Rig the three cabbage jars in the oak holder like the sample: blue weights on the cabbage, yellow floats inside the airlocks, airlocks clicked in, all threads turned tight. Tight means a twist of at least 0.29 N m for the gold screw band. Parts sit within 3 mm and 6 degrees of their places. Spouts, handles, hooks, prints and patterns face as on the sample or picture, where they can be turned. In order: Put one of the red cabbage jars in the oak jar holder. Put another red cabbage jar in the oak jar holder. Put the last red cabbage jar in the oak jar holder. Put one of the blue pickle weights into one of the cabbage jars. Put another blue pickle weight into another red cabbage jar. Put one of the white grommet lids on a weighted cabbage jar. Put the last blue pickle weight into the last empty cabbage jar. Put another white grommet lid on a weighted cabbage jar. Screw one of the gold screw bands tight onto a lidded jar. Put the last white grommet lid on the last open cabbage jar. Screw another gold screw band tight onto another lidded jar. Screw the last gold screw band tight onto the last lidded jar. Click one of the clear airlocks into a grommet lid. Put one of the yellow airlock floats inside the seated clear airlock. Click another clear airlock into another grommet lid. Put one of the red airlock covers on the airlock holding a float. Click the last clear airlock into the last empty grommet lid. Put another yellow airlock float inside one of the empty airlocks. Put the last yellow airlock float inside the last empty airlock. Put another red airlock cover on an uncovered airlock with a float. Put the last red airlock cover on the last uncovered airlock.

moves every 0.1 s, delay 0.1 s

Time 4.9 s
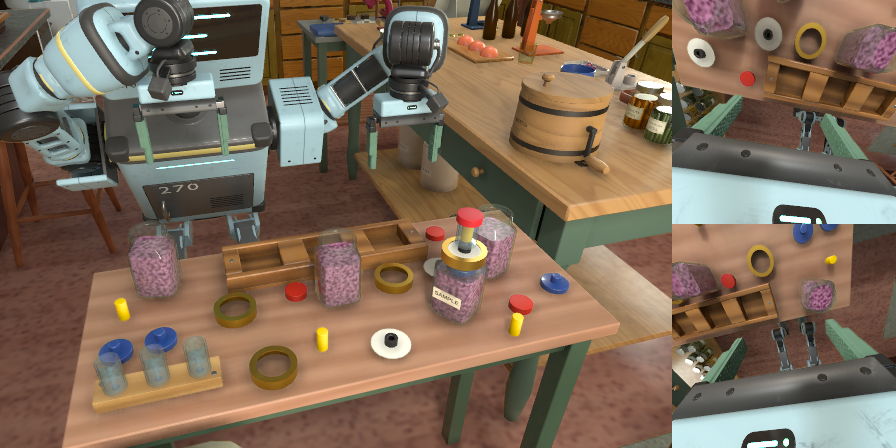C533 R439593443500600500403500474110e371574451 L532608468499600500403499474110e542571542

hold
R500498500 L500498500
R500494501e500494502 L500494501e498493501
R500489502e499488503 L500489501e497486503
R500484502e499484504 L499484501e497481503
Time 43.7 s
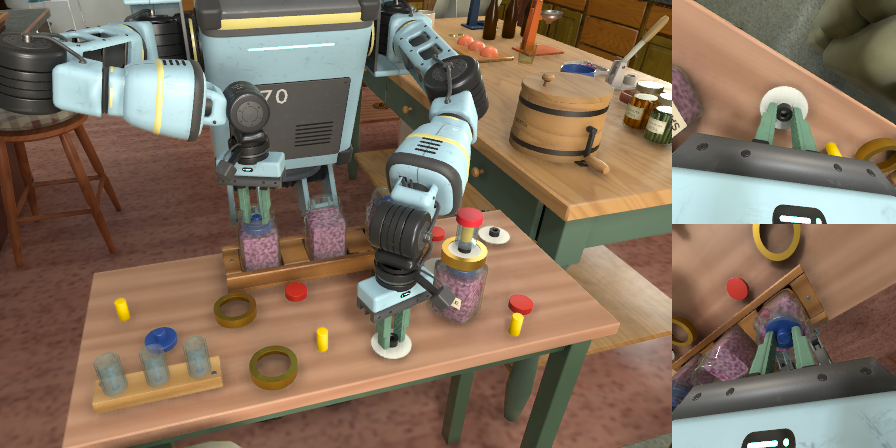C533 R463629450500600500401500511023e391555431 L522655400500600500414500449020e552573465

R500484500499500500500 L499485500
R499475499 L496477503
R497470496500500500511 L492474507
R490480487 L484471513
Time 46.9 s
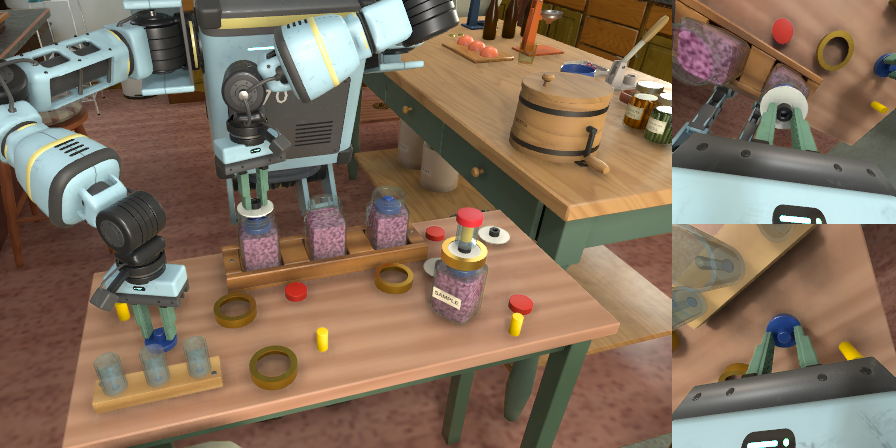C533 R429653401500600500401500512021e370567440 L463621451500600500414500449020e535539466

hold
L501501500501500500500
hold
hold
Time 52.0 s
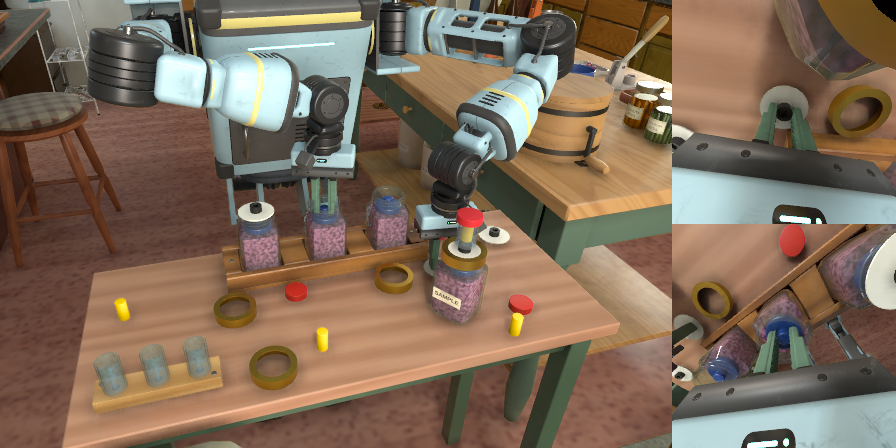C533 R495629459500600500401500512016e426553430 L551655450500600500401500486020e600562497

R500500500500500500510
R500500500500500500507
hold
hold
R500496500 L500496500
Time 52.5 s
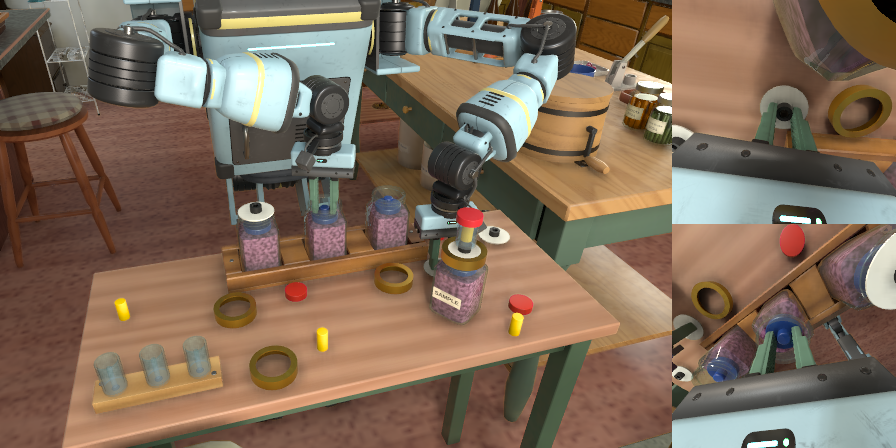C533 R495629459500600500401500512023e426553430 L551655450500600500401500486020e600562497

R500488500 L500489500500500499500
R500479498500499499500 L500477500
R499473496500498499500 L500465500
R496477487500496500540 L498457500500499500500
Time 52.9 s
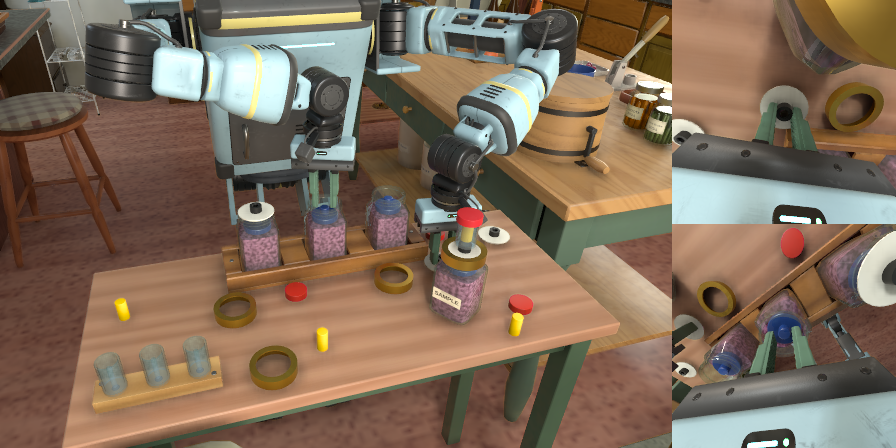C533 R495624458500600500401500511023e425550430 L551650450501600500401501486020e601559498

R492490473500493501540 L496453500500497500500e502475508
R489503461500492501540 L491455501500495500500e499474505
R487510454500493500540 L485455502500493500500
R487514452500494500540 L477460504501493500500
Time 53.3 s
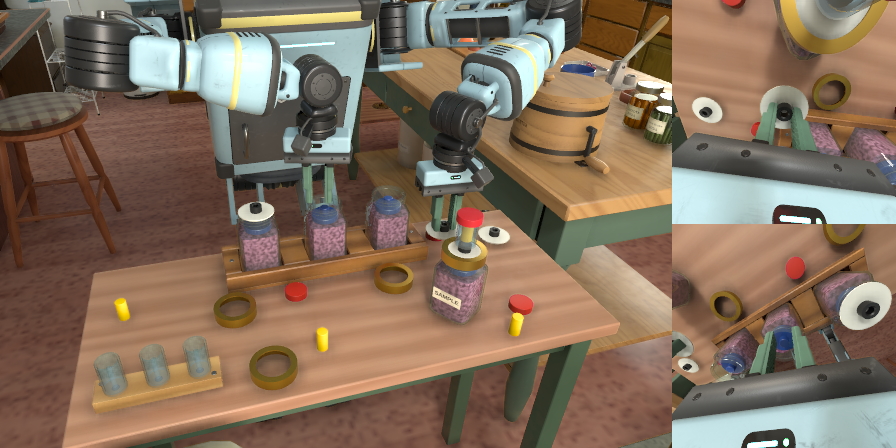C533 R492618450500600500400500503023e418548430 L550633450501600500402501483020e602549501

R488516453499495500540e485510498 L470465504501493501500
R488518453499495500540e488511498 L463472505500492501500
R488518454500495500527e491513498 L458481506500492500500e478481479
R487520454500495500500e493514499 L455489507500493500500
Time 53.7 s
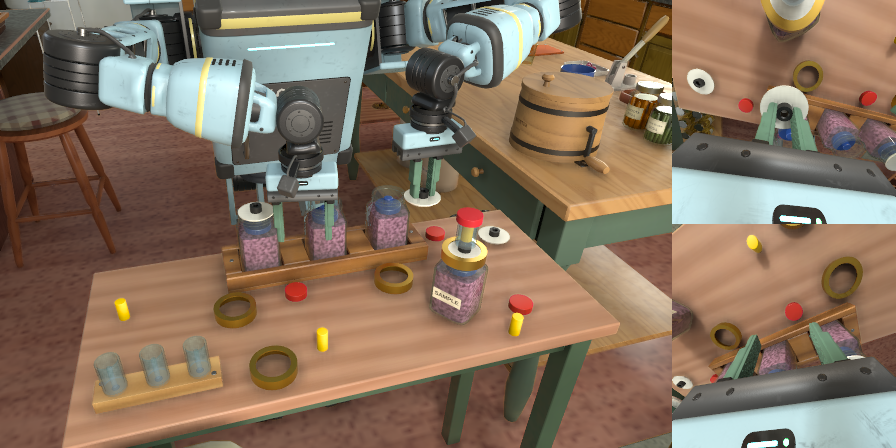C533 R486625427500600500400500493076e411554429 L537615452500600500405500470020e597541498

R488520455499495500500 L453494507500493500500
R488522456499495500500 L453500507500492501500
R488523456499495500500 L453504507500492501500
R489524457500494500500 L454507507500491501500
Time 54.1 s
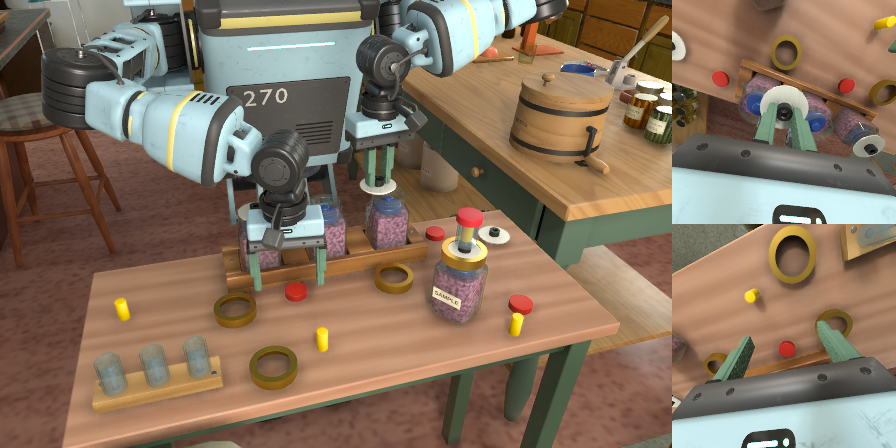C533 R481634407501600500401501486088e409560428 L517612456501600500409501459020e584536486

R490526460500493500500 L456510507500490501500e463498477
R492524468499494500500 L464510505500490500500
R495520480499494501500 L476507504500491500500
R499512491499495500500 L487503502500494501500
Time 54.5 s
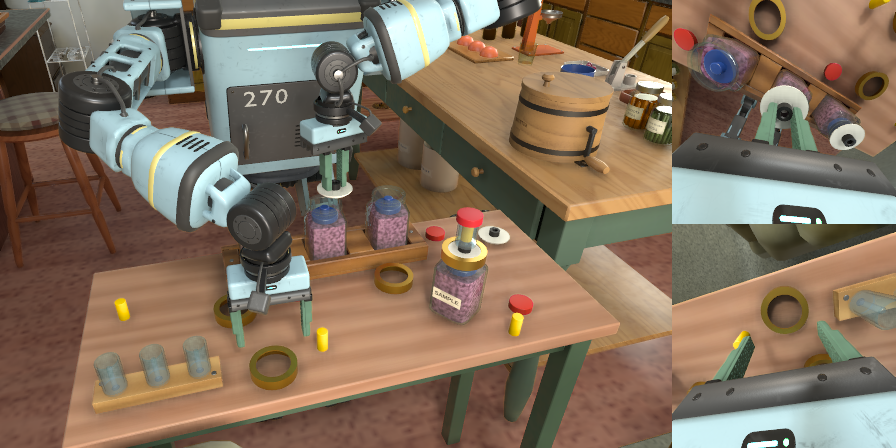C533 R476645389501600501403501477088e413569428 L498616459501600500416501446020e568535476

R500505497 L496502501500497501500
R500500499
L500500500
hold
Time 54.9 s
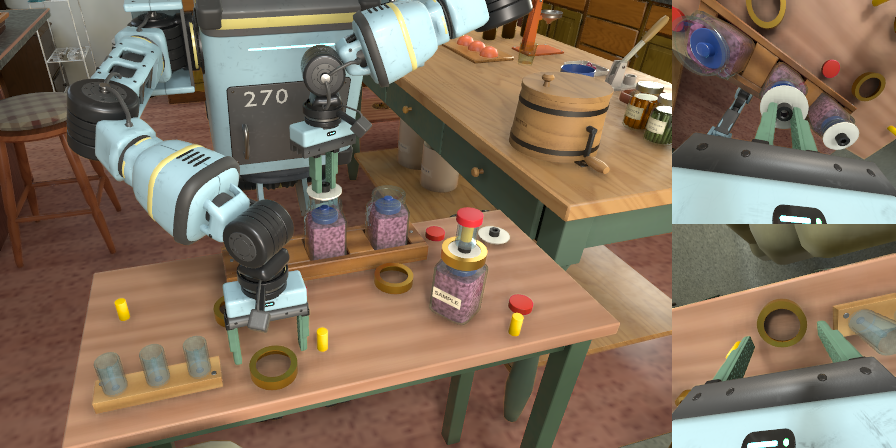C533 R476648387501600500404501473088e414571429 L495617459500600500419500441020e566535475

R501502500 L500502500
R501505499500500501500 L501506501
R502510498 L501510501
R502516498 L501511501
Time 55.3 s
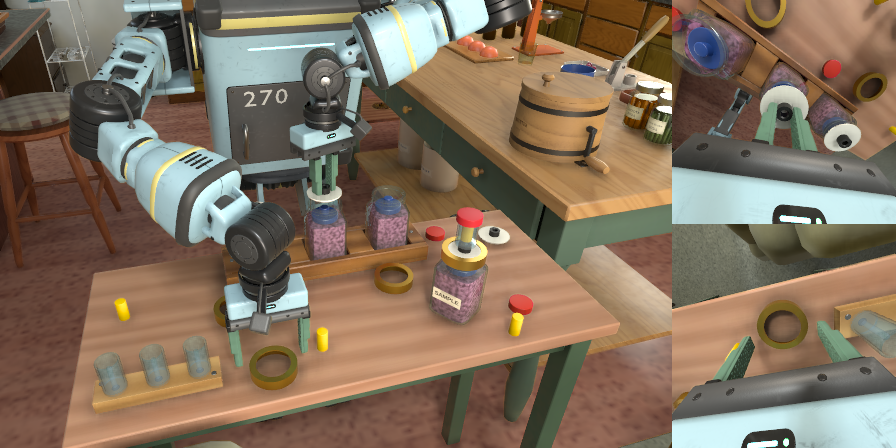C533 R476650387500600500404500473088e415572429 L495619459500600500419500442020e566536475

R502517499 L501511500
R500512499 L500509500
R500507500 L500505500
L500502500
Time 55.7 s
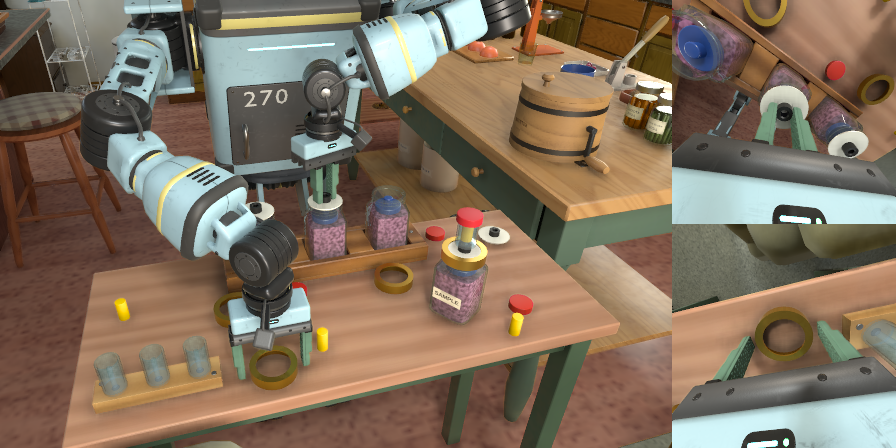C533 R476656386500600500404500473088e418576429 L495623459500600500419500441020e565539473

hold
R500500500500500500472
hold
hold
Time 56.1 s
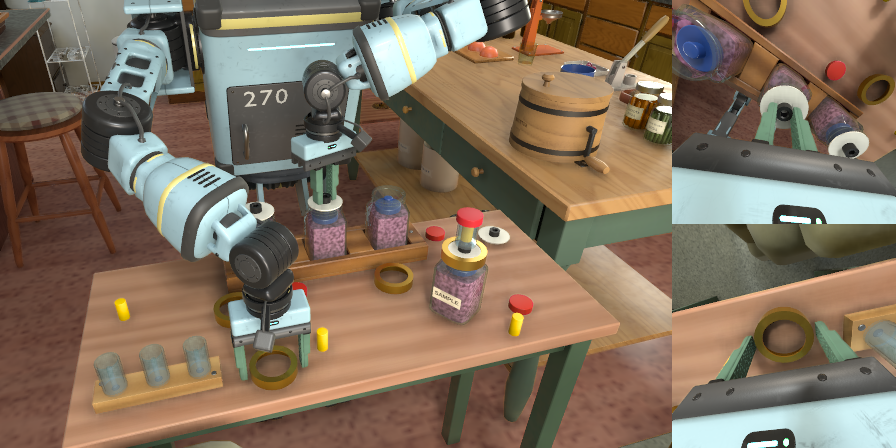C533 R477656386500600500404500473083e418576429 L495623459500600500419500442020e565539473

hold
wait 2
L500501500500500500513
hold
hold
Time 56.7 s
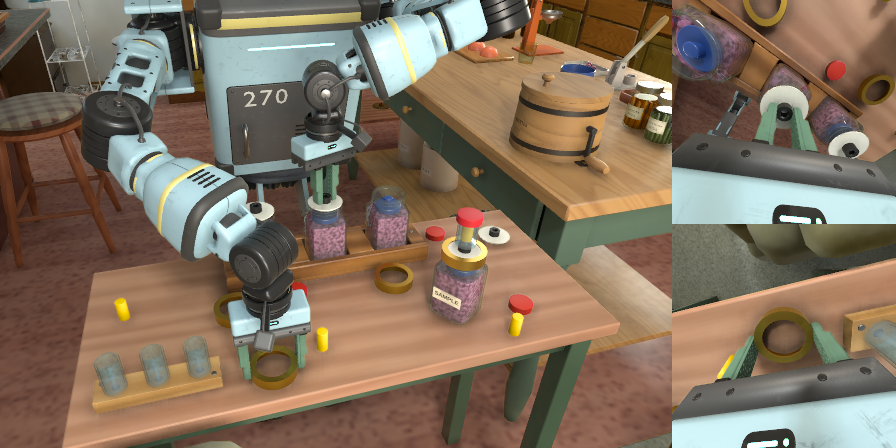C533 R476656386500600500404500473072e418576429 L495623459500600500419500442023e565539473

hold
R501497500500499500500 L500495500
R501492500500497500500 L500486500500500501500
R502485505500491500500 L505480501
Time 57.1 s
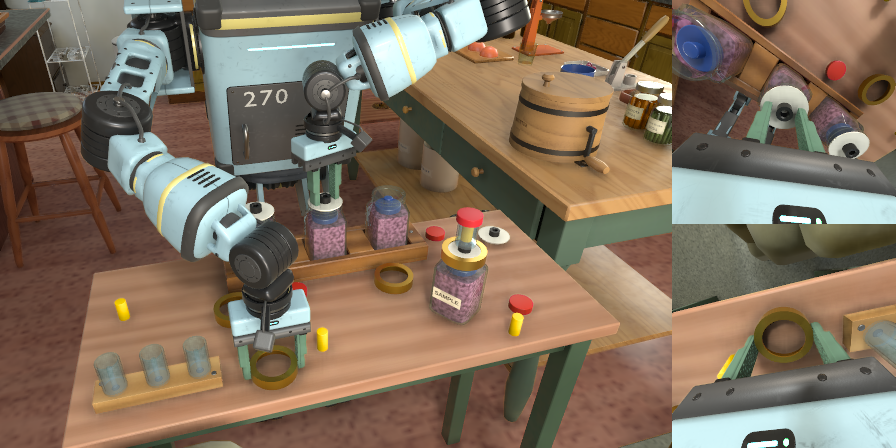C533 R477656386500600500404500472072e418576429 L495623459500600500419500442033e566539473

R503480515500482500500 L516481504500499500500e516488513
R506476524500478500500 L529487507500499500504e526490519
R508473531500479500500 L543494510e539494527
R509474535501481501500 L551500512500499500500
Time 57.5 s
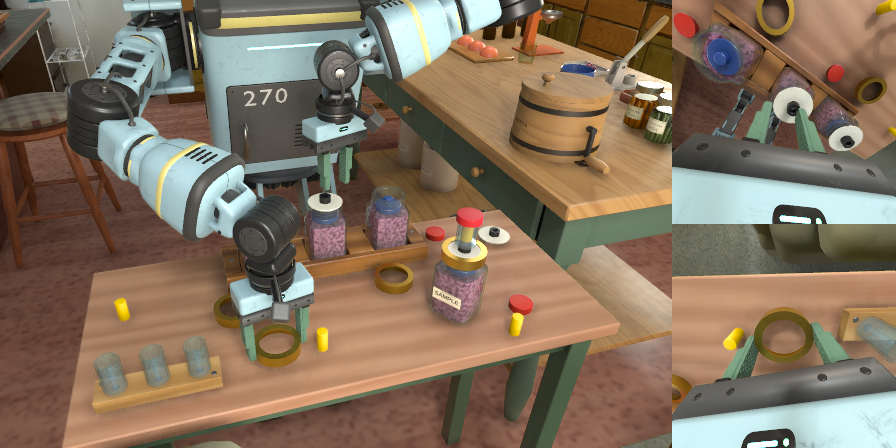C533 R478649390500600499411500454072e414570428 L500615460500600500419500441034e573534479

R510471535500483500500 L553501512
R509475538501484500500 L553506513
R510475537501485500500e499482500 L552507512
R510475537501486500500e501480501 L552508512e535511545
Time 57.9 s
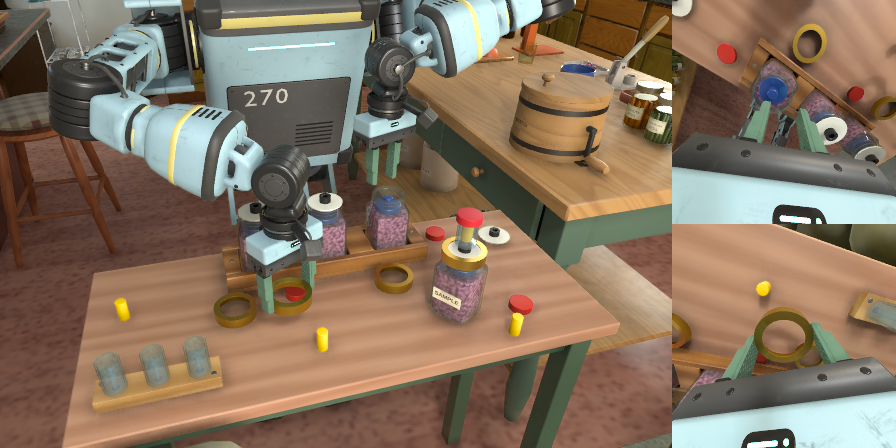C533 R482636408500600500430500429072e410563428 L525616466499600500420499440037e593537495

R510476538500486500500 L553509513500499499500e532514547
R511476539500485500500 L552511512e529518548
R511478539501485500500 L551515512e524518548
R510479538501485500500 L550516511e520524547
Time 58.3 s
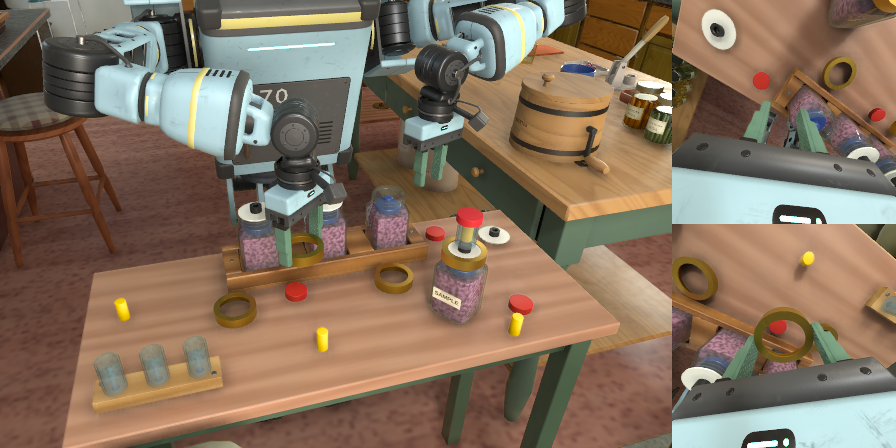C533 R486625425500600499447500415072e411555429 L548620471499600500420499440037e608544516

R510480540501485500500 L550519512501499499500e518530547
R511480540500483500500 L548522511
R511483542500481500500 L546527511500499499500
R510488539500479500500 L541532510
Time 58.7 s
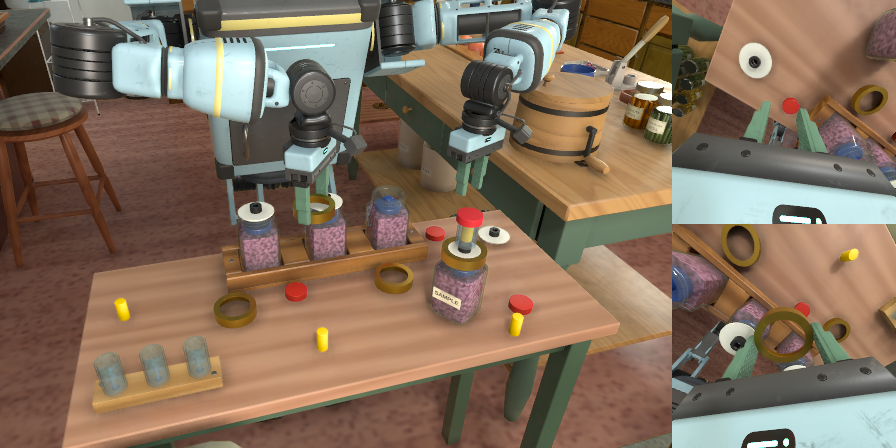C533 R491616442500600500469500405072e416549429 L570628476499600500421500439037e615555536

R508495534500477500500 L535539508
R506502525500479500500 L524537505e500517510
R504507514501484500500 L512529503500499499500
R502507505501490500500 L504518501
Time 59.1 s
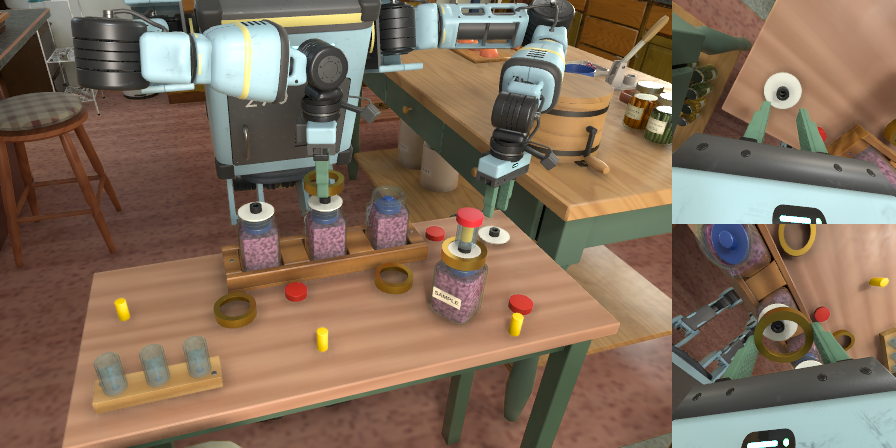C533 R494613456500600499498499400072e423548431 L584642480499600500421500439037e616563546

R500504501500496500500
hold
R500500500500500500500
L500500500
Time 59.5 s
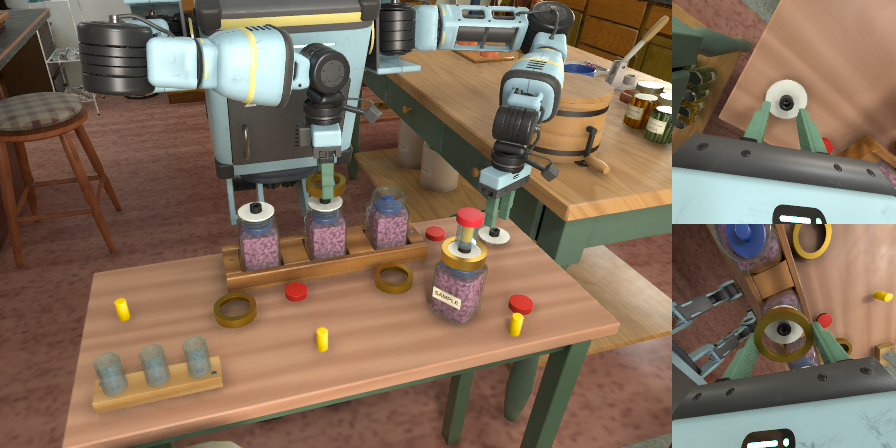C533 R495615459500600500511500401072e424549430 L585648480500600500422500438037e616564545

hold
R499502499 L500504499
R499506500 L499510497
R499510500500500501500 L499514497
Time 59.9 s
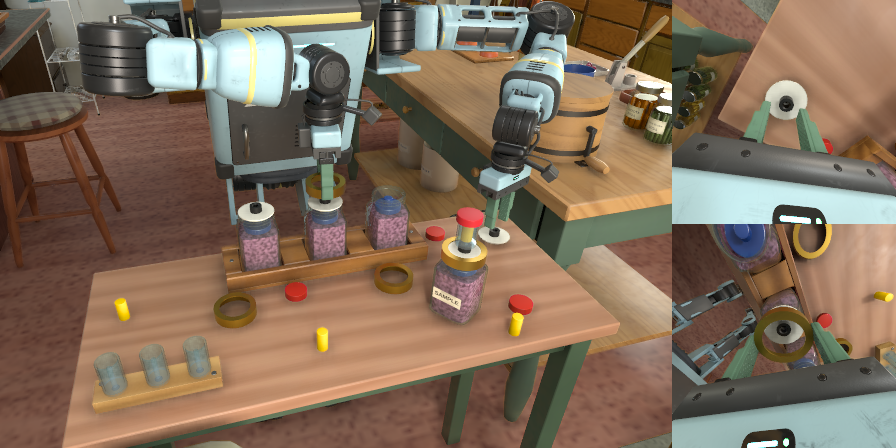C533 R495616458500600500511500401072e424549430 L585650480500600500422500438037e616565545

R499513500 L500515498
R499513500 L500512499500500501472
R499511500 L500506500
R499509500 L500501500500500500500
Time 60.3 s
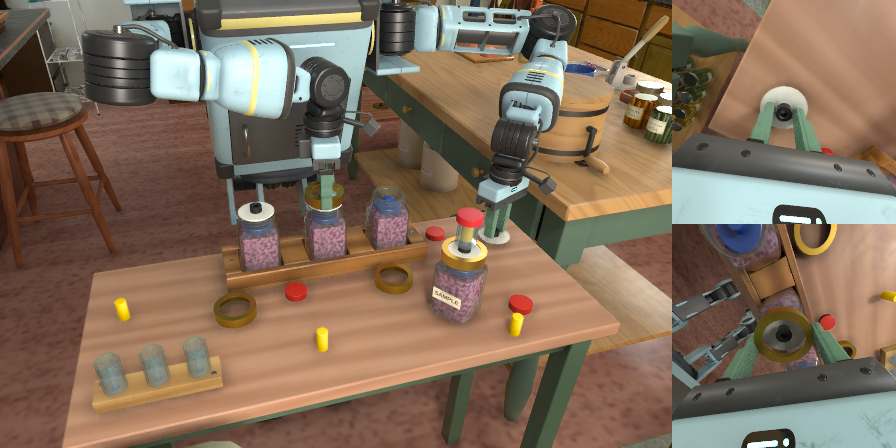C533 R494622458499600500511500401072e425552430 L585655479499600500422499438021e616566541

R499509500
R499507500
hold
hold
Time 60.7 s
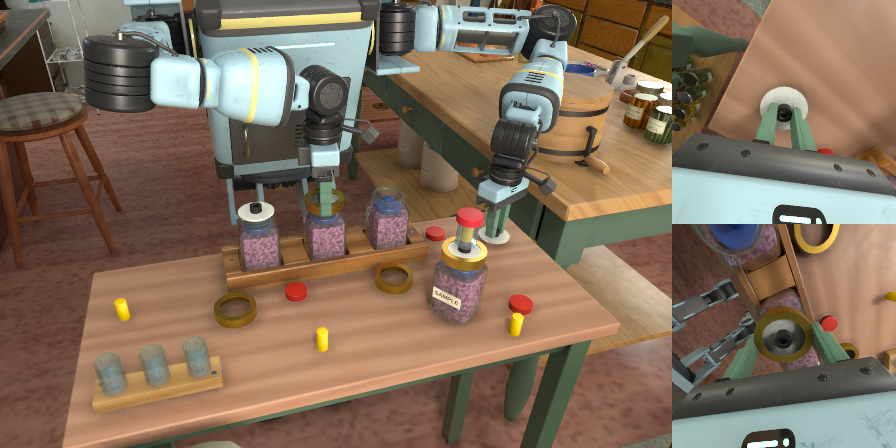C533 R494624458499600500511500401072e425554430 L585655479499600500422500438019e616566541

R500500500500500500500
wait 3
R500501500500523500504
R500502500500546500500
R500502500500554500500e502496501
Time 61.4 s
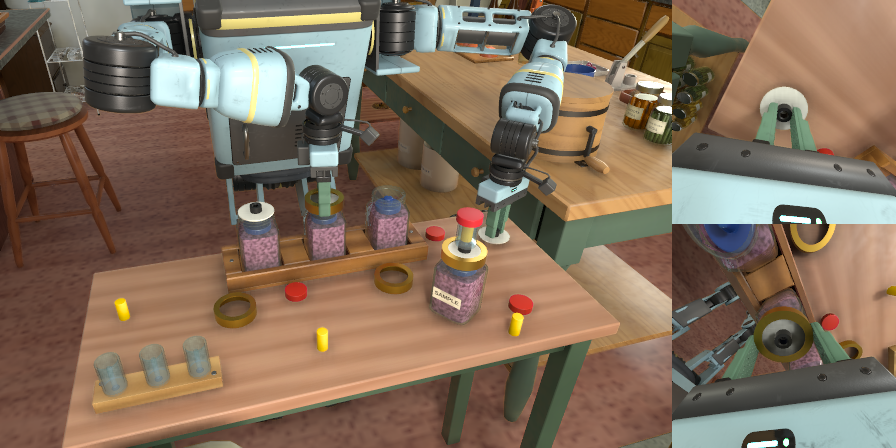C533 R494624458499600500497500400072e424555430 L585655479499600500422500438019e616566541

R500502500500555500500
R500502499500555500500
R500502499500555500500
R499502499500554500500e499497500
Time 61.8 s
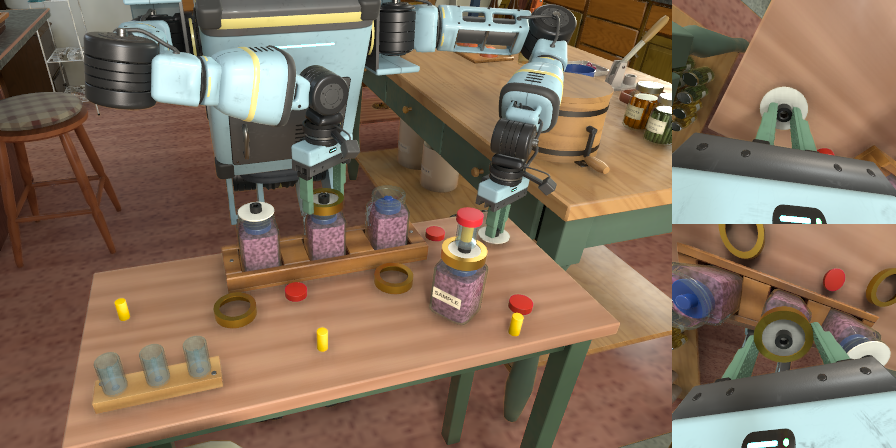C533 R494625459499600500432500427072e425553430 L585655479499600500422500438019e616566541

R499502499500555500500
R499502499500556500500
R499502500500556500500e502497501
R499502500500555500500
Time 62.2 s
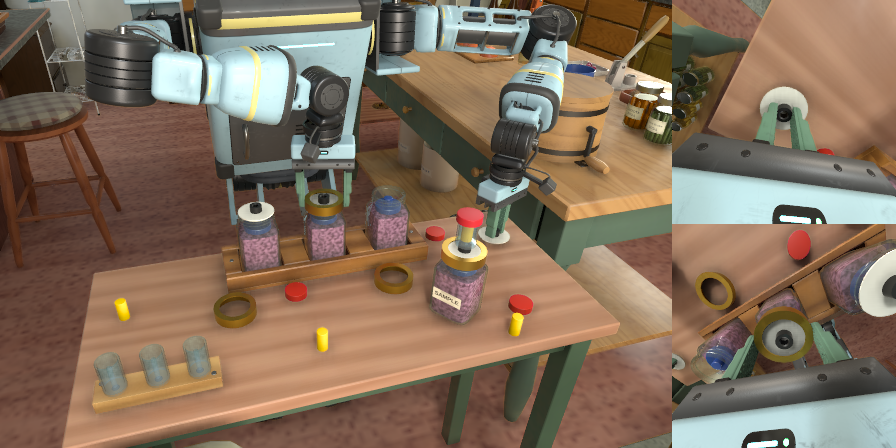C533 R495625458500600500401500511072e425553430 L585655479499600500422500438019e616566541

R498502500500554500500
R498502500500556500500e501496501
R498502500500556500500
R498502500500555500500
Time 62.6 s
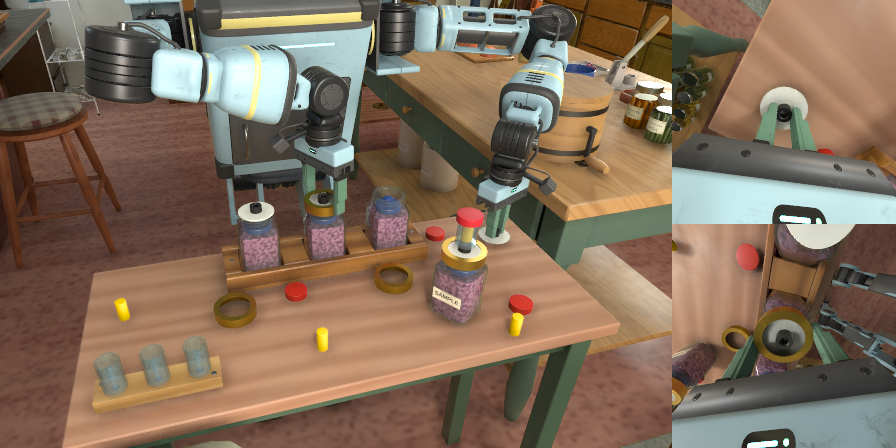C533 R495625458500600500442500581072e425551430 L585655479499600500422500438019e616566541

R498502500500555500500e501496501
R498502500500555501500
R498502501500555501500
R498502501500555501500e502495501
